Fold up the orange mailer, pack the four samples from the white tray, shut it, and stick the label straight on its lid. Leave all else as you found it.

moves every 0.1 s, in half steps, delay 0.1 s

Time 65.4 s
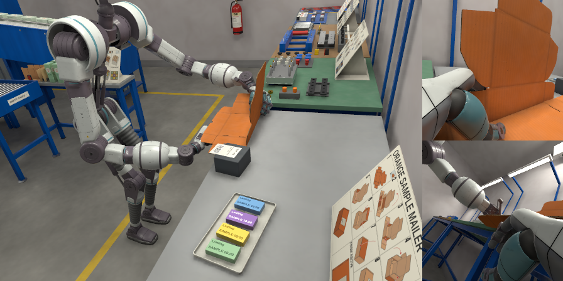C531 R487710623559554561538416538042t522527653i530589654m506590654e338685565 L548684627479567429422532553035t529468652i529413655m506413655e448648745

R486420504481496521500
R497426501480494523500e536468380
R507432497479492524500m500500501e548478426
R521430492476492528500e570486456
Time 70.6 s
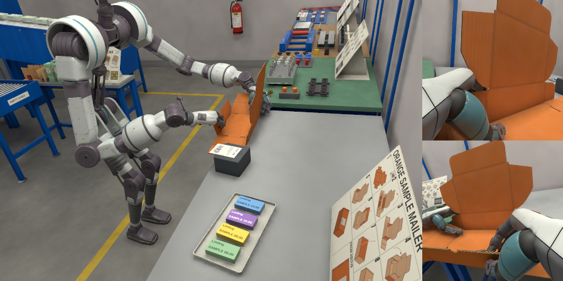C531 R491679593533569564593485467005t521544651i530570652m506569653e341684559 L547684627480567428421533552035t528469652i530413655m506412654e447648746

Rt501506498i500497499
Rt502509498i500496499m501496499
Rt501507498
Rt501509498i500495499m501495499
Rt501507498i500496499m500496499
R504502498t500503499i500499499m500499499
R501502494t500500499i500501500m500501500
R499502486499500502500t500499500i500501500
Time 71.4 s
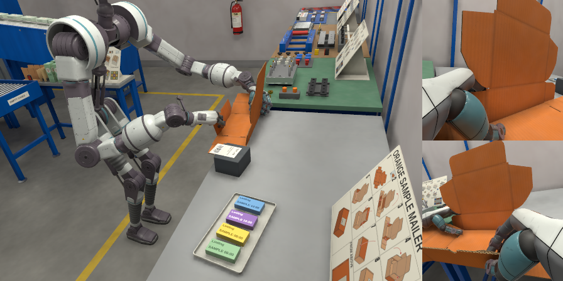C531 R491679593533569564593485467006t521543652i530569652m506569653e340684559 L547684627480567428421533552035t528469652i530413655m506412654e447648746

R498502480496500502500i500502500m500501500
R499500478495502501500m500502500
R498500476493502503500t500498500i500503500m500504500
R489498456482502508500t500494500i500509501m500509500
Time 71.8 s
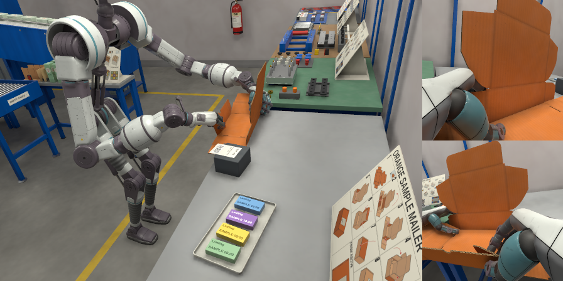C531 R490679588533572562593486467012t521539652i530573652m506572653e340684556 L547684627480567428421533552035t528469652i529413655m506412654e447648746

R484496430472504511500t500488500i500516501m500514500
R495494411473504514500t500484500i500516502m500514501
R516494403482502515500t500491501i500509501m500510501
R544490403496500514500t500498501i500502501
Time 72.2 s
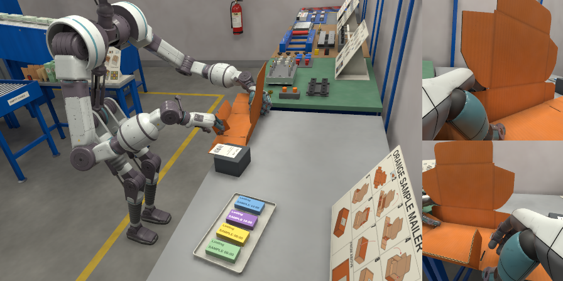C531 R488678569527584547594488467044t521525653i530590654m506587654e343680543 L547684627480567428421533552035t528469652i529413655m506412654e447648746

R564490408508500514500
R579492417512500512500
R589494425508500510500
R596498441506500506500
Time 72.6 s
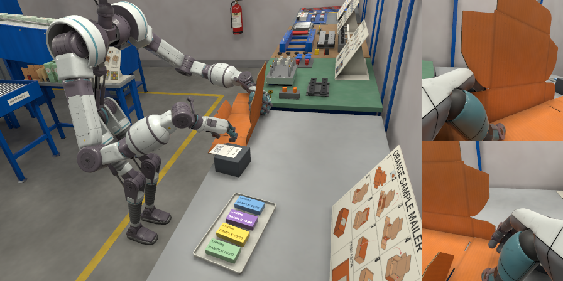C531 R503676551519582553594499467043t521526653i530589655m506589654e361674531 L547684627480567428421533552035t528469652i530413655m506412654e447648746

R602500454
R607502461
R608502467500502500500
R598510484508504502500
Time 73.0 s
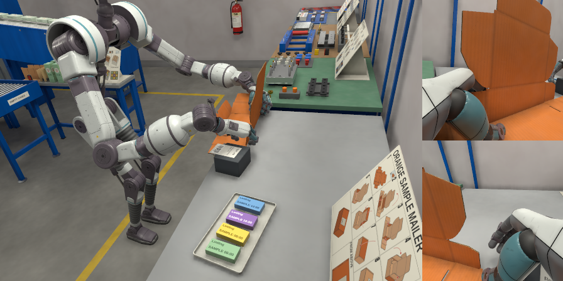C531 R525675542518581555595501468043t521526653i530589655m506589654e383668528 L547684627480567428421533552035t528469652i530413655m506412654e447648746

R581518504518508506500
R554524527526510506500
R530528543531512507500
R516532551534512509500
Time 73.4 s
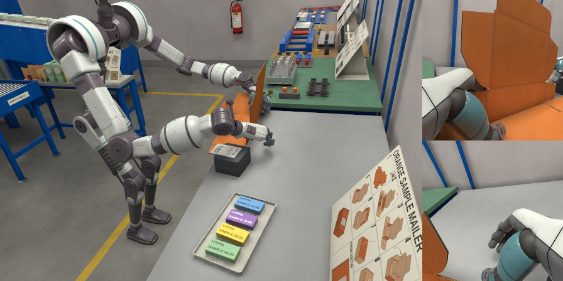C531 R537679546518571568592512463042t521526653i530589655m506589654e394667535 L547684627481567428421533552035t528469652i530413655m506412654e447648746

R513528549532512509500
R509518531520508505500
hold
hold
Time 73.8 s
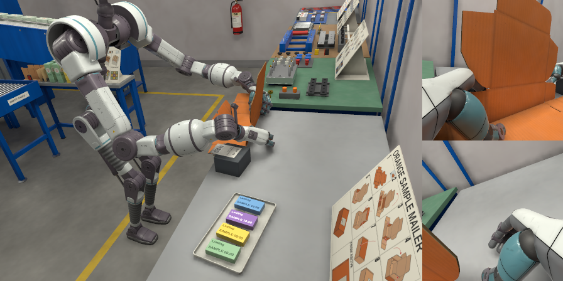C531 R539682553519560578589522461042t521526653i530589655m506589654e395669541 L547684627481567428421533552035t528469652i529413655m506412654e447648746

hold
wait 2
R502506501
hold
hold
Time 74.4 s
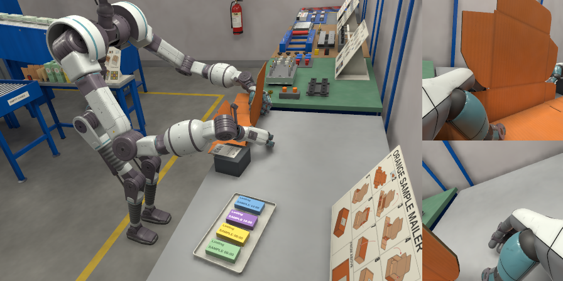C531 R539682553519560578589522461042t521526653i530589655m506589654e394669541 L547684627481567428421533552035t528469652i529413655m506412654e447648746

hold
R477496512t500505500i500496500m500497500e478514510
R453490524499500497500t500507500i500494500m500495500
R453492540502500497500t500506500i500494500 Lt493507501i500494500m500495500
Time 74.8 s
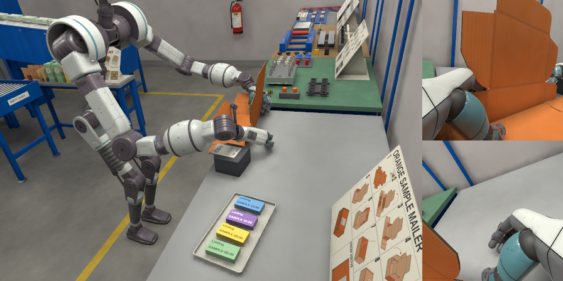C531 R535681555519560578589522461037t521529653i530587655m506588654e390672543 L547684627481567428421533552036t528469652i530414655m506412654e447648746

R467494552507500497500t500505500i500494500m500495500e456518507 Lt493504501i500502500m500501500
R481500563509500496500t500504500i500494500m500495500e464512497 L495522492t493507501i500495500m500496500
R494502564512502495500t501502500i500494500m500495500e476510509
R509504559511502497500t501502501i500494500m500495500e493506508
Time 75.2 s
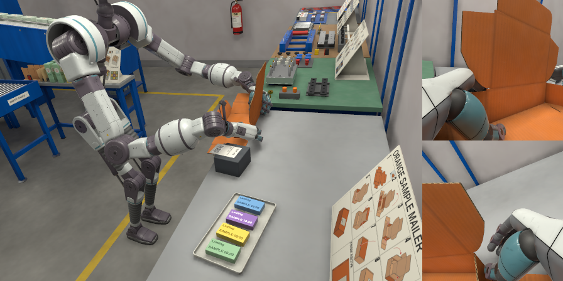C531 R528680566522556580590520461021t520539653i530579655m506581654e382675545 L547684627480567428421533552039t528469653i530410655m506409654e447648746

R519504546508500498500t501503500i500494500m500495500e503498495
R521508531505500499500t501498500i500494500m500495500e508496495
R517506519505502499500i500494500m500495500
R510502511i500494500m500495500
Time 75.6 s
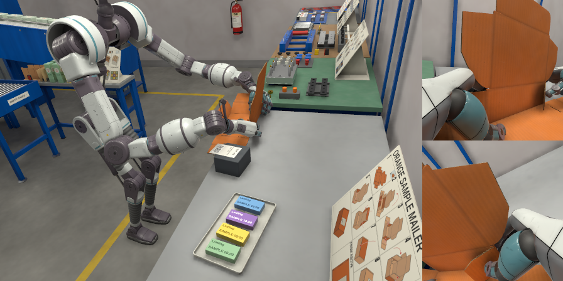C531 R531680575523551583590521462015t520538653i530572655m506575654e383675545 L547684627480567428421533552042t528470653i530407655m506407654e447648746

Ri500493499m500495500
Ri500497499m500495500
R505504503i500499499m500495500
Rt501505499i500496499m500499499
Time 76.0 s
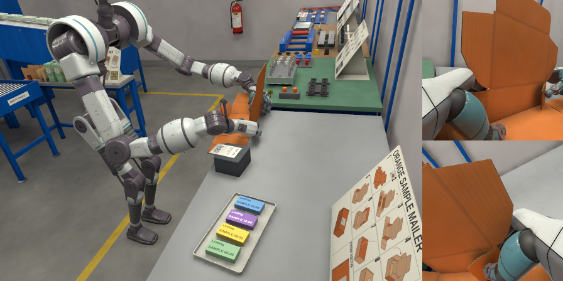C531 R532680576524550583590521461012t520536653i530567655m506569655e383675545 L547684627480567428421533552042t528470653i530407655m506407654e447648746

Rt502514497i499490497m500498498
Rt503522494i499485495m500495497
Rt502521493i499485493m500493496
Rt502519493i499484493m500493497
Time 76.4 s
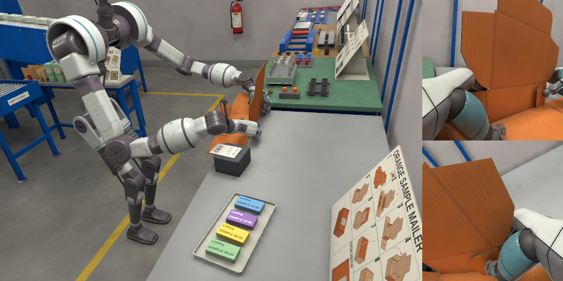C531 R532680576524550583590521461002t521543652i530564654m506567653e383675545 L547684627480567428421533552042t528470653i530407655m506407654e447648746

R503502502i499484493
Rt502519494
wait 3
R501502498t501510497i500492497m500497499
R500502496t500500499i500499500m500499500
R499502490497500501500t500499500i500501500m500501500
R496502486
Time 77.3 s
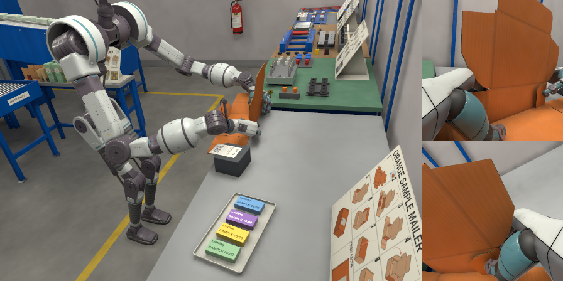C531 R532680576524550583590521461005t521541652i530565655m505567654e383675545 L547684627480567428421533552042t528470653i530407655m506407654e447648746

R495502485497498501500t500499500i500500499m500501499
R492502479496498502500i500501499m500501499
R482500448491496504500t500496499i500504499m500505499
R469496419485492502500t501492500i500513499m500511500
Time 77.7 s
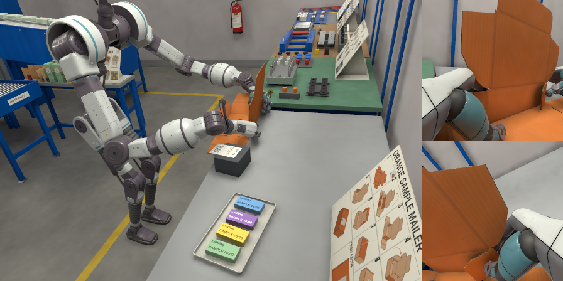C531 R529680571523553582590520462010t521539652i530568654m505570654e381674540 L547684627480567428421533552042t528470653i530407655m506407654e447648746

R448488418481480493500t501489501i500517500m500515501
R430482438481468482500t501489501i500517500m500513501
R421476453483460474500t500489501i500512501m500511501
R417472463485456470500t500489500i500510500m500510500
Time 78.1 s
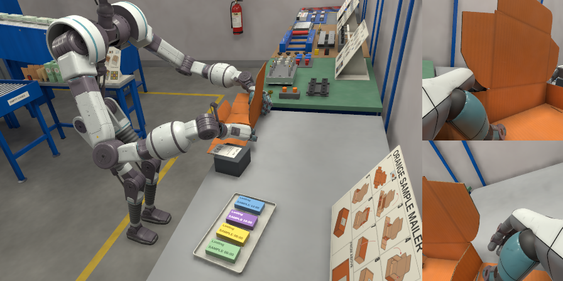C531 R516676555515563576597507475039t522527653i530587654m505586654e371669525 L547684627480567428421533552042t528470653i530407655m506407654e447648746

R415476471485456470500t500489500i500509500m500510500 L495522492482500494500
R413480474485456470500t500489500i500510500m500511500e444486465 L495520492482500492500
R408488483484456467500t500489500i500510500m500511500 L492520493480502490500
R405494492485456466500i500508500 L494520494480500490500
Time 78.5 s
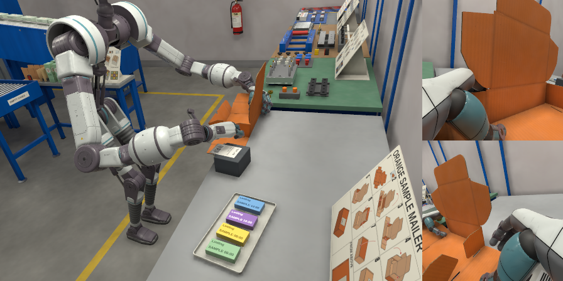C531 R497671549507570571598483508066t521513653i530599654m505600654e357666517 L547684627482567428422535552042t529470653i530407655m506407654e446649745

R400502501485458466500t500497500
R401512506486460464500
R414530512489466459500t500502500
R431548515494472455500
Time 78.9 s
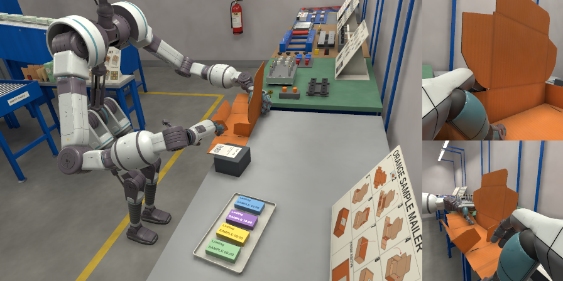C531 R475672549508577564583459538076t521508653i530605654m505605654e341667517 L547684627483566427423537552042t529470652i530407655m506407654e446650745

R452568518501480452500
R467582520507486449500
R479594520510492448500
R487602518512496449500
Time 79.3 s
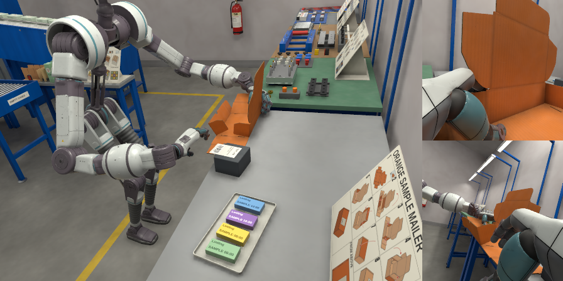C531 R465686552529569566556432546075t521510653i530605654m505605654e332675535 L547684627483567427423537552042t529470652i530407655m506407654e446650745

R497612517513502454500
R509614512515508463500
R528606503515510471500
R552588494512510479500
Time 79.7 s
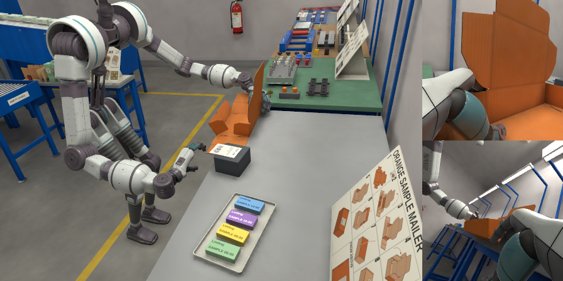C531 R466708555551548571532412537075t521510653i530605654m505605654e339683552 L547684627483567427423537552042t529470652i530407655m506407654e446650745

R580554482507506488500
R591520475
R564502482
hold
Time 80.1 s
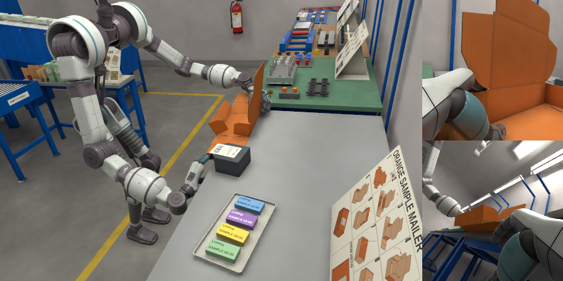C531 R482716550558539572524408531075t521510653i530605654m505605654e359682551 L547684627483567427423537552042t529470652i530407655m506407654e445650745

R502504501
L495522492481500496500
hold
hold
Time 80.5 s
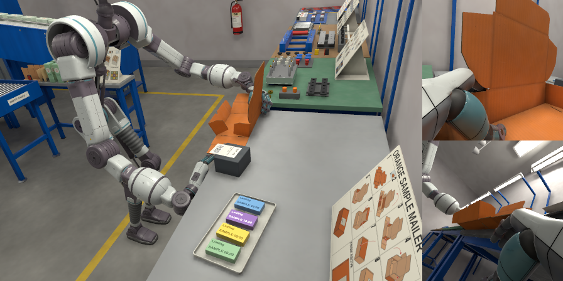C531 R483716550557541571526409532075t521510653i530605654m505605654e359682551 L547684627483566427423537552042t529470652i530407655m506407654e445650745

R501464503499502502500 L495522492481500493500
R498426503499504502500 L495522492480500490500
R492410498501504510500 L495520492479500488500
R488412493505504519500e442498484 L495520492479500488500
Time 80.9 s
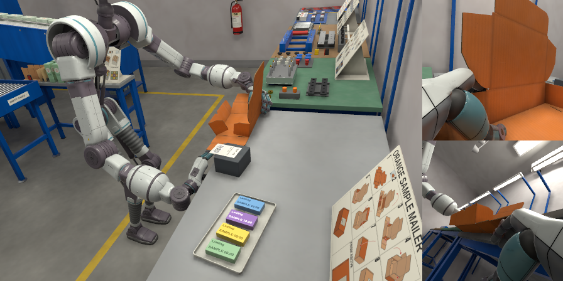C531 R482706550558542570528409532075t521510653i530605654m505605654e352683551 L547683627484566427425540552042t529470652i530407655m506407654e444651744

R489418503513510529500m501501500
R490428520524514535500
R493432531531518537500 L498524492
R495438539534520537500
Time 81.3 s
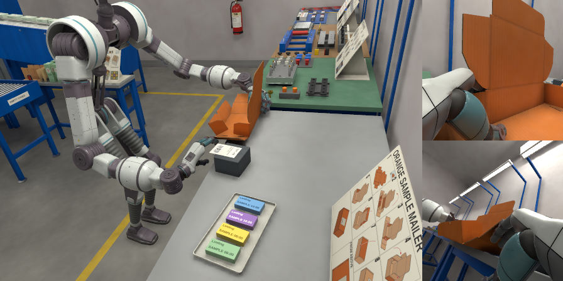C531 R479689552552547571551416519074t521510653i530605654m506605654e338682551 L547683627486566426426543552043t529470652i530407655m506407654e444652744

R501448549538524530500
R509456559543528521500
R515460565545530518500m499500500e454508573
R515464569542528516500i501502501e448498544
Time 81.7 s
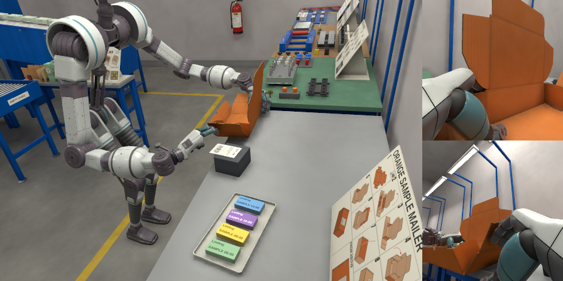C531 R480677563556537574568428485074t521510653i530604654m506606654e327683562 L547683627486566426426543552043t529471652i530407655m506407654e444652744

R515474576531524511500e460498539
R518486583518518506500e475500534
R522494576505512503500i500501500e492500518
R527500556498508503500e506500501
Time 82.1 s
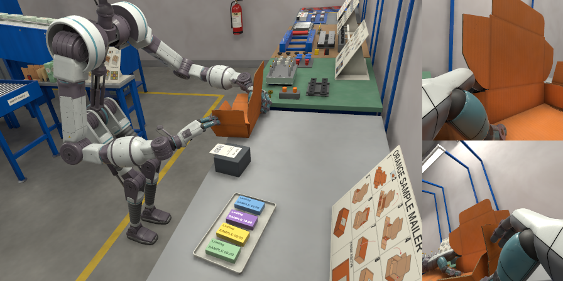C531 R483670579565528571569438461075t521510653i530606655m505606654e321683567 L547683627486566426426543552043t529471652i530407655m506407654e444652744

R532502528495502504500
R535504504494498506500i500499500
R536504494494496506500
R538504495494496506500
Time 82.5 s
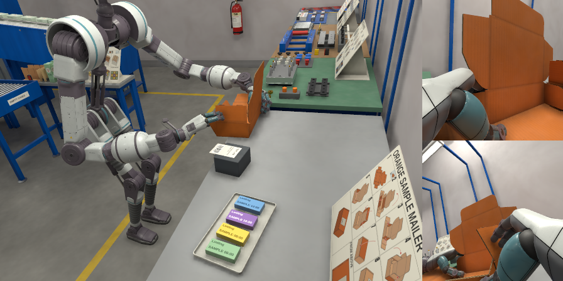C531 R489670584565532569570439463076t522510653i530607655m505606654e326682560 L547683627486566426426543552043t529471652i530407655m506407654e444652744

R539502493493496508500
R537502496492494509500t499502500
R532502505484482511500i500499499 Lt493504501i500504500m500504500
R525502517476470516500t499503500 Lt493507501i501500500m500499500
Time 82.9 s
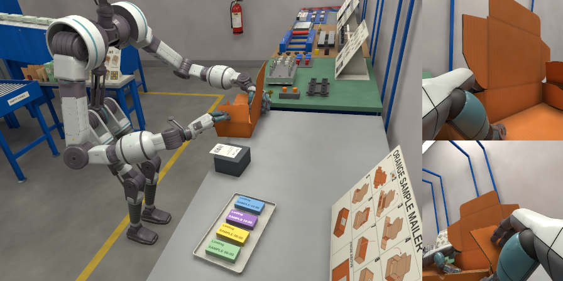C531 R495670582560539570575442469077t522509653i530606655m505606654e334680547 L547683627487567427426543552041t528469652i530407655m506407654e444652744

R523504520471468522500t499504501m501500501 Lt493505501i500508500m500506500
R521508524469472528500
R521510524468476534500t498505501i500500501m501500502
R520512521468480539500t499502500i500498501m500500501
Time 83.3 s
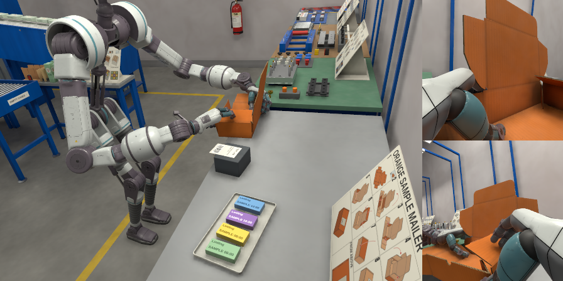C531 R498671586537562570587451497077t522509654i530605654m506607654e349675531 L547683627487567427426543552037t528469653i529409655m506413654e444652744

R516512512466488538500t500505500i500495500m499497500
R509520508466494538500t501513499i500491499m498493500
R494528510468486530500t501522498i500488499m497489500
R481534512473476521500t501523498i500489499e542478469
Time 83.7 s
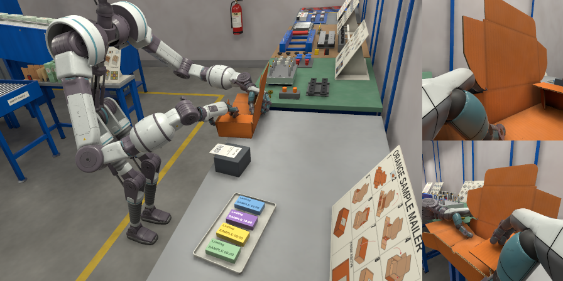C531 R499670587518582554595471512075t522510654i530598654m509613652e362669523 L547683627487567427426543552037t527469653i529410655m506414654e444652744

R480536509480472518500t499517499i500495500m497484502
R485536510482468519500t498508499i500501500m499481502
R489536507483468520500t497500500i500504501m499480503
R490538506483470520500t496497500i500505501
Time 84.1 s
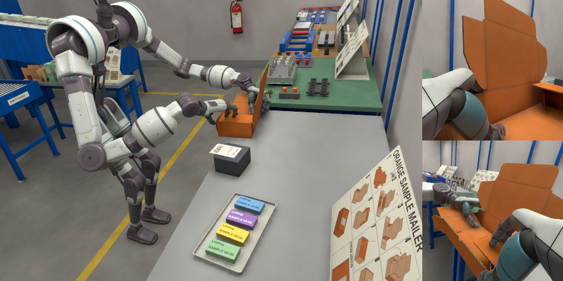C531 R495670586510589544592474531066t525520653i530592654m506621652e367665517 L547683627487567427426543552037t527469653i529410655m506414654e444652744

R491540507489476522500t496495500i500505500m501481502
R494540510t498498500i500502500m501478502
Rt499493500i500508500m501482502
R495542513497494521500i500508501m501479503
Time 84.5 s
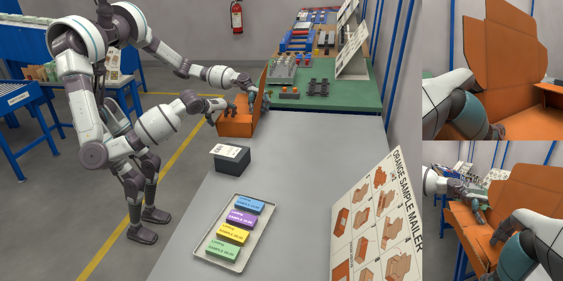C531 R495670586507591540588476541073t522516653i530597654m505622652e369663515 L547683627487566426426543552037t527469653i529410655m506414654e443652744

Ri500506500m501477503
Ri500502500m501474503
Rm500472502
R494542510
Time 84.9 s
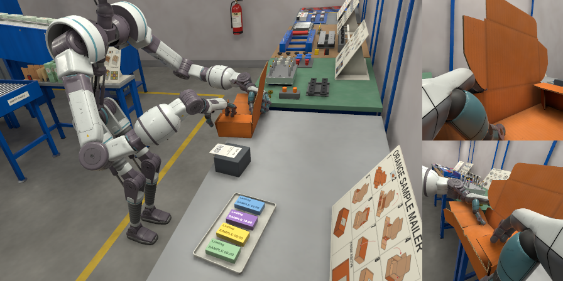C531 R495670586507591540588476541081t521511653i530605655m506620653e369663515 L547683627488566426426544552037t527469653i529410655m506414654e443652744

Rm500469501
Rm500467500
Rm500464499
Rm500462498
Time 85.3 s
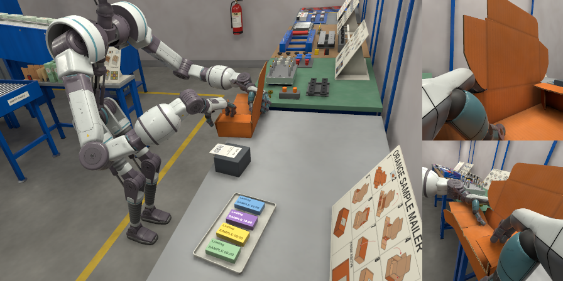C531 R495669586507591540588475541080t521511653i530605655m506618654e369663515 L547683627488566426426544551037t527469653i529410655m506414654e443653744

Rm500460497
Rm500459496
hold
Rm500460495
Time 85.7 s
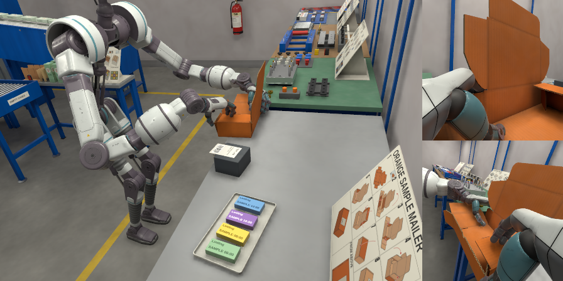C531 R495669586507591540588475541078t521511653i530605655m506614655e370663515 L547683627488566426426544551036t527469653i530410655m506414654e443653744

Rm500461494
hold
R490546513496508523500m499461494
R489542522497522524500m499462494
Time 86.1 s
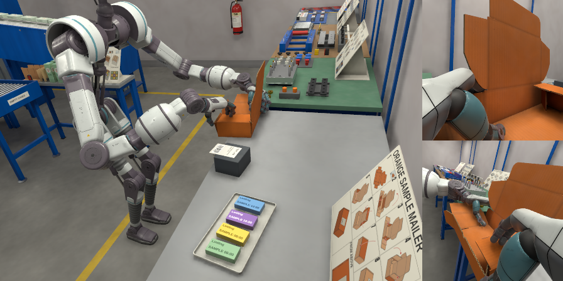C531 R495669587508591540589475539076t521511653i530605655m507609654e369663515 L547683627488566425426544551036t527469653i530410655m506414654e443653744

R488540523497528524500
R490538520498526520500m499468494
R499536509499516509500
R508532498503504499500m499480497
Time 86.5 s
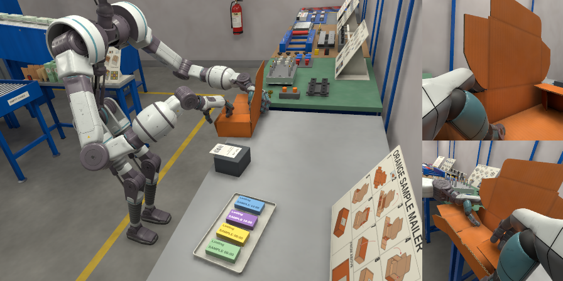C531 R495669591515591539594475523066t521511653i530605655m507590651e365668521 L547682627488565425426545551036t527469653i530411655m506414654e443653743

R514526492504500493500m498488500
R517522487504500489500
R516518489507496483500m498501503
R515516490512492479500m499507503
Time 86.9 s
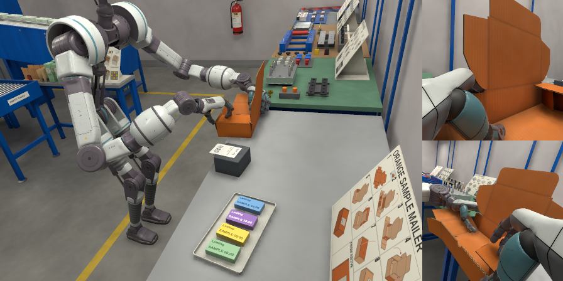C531 R497669590526587543589462524061t522510653i530605655m505578649e360669521 L547683627488566426426544551036t527469653i529411655m506414654e443653744

R516514489512496479500m499513505 Lt494504500
R513510489511500481500m499515505
R509508493509502485500m500514504
R506508494505504487500t498502500m500510502
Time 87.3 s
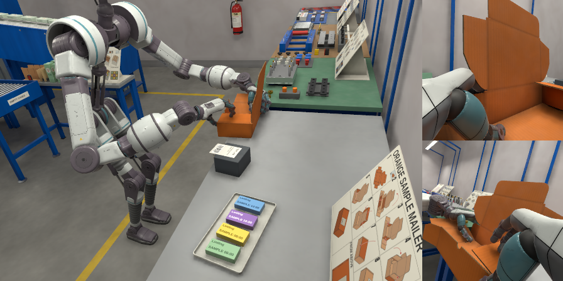C531 R500668588538578550582447521071t523509653i530605655m504596655e355669520 L547683627488566426426544551036t527470653i529412655m506414654e443652744

R507508497502504492500m501510501
Rt496503500m501508500
R507508500501500498500t496504499m501507499
Rm501504499
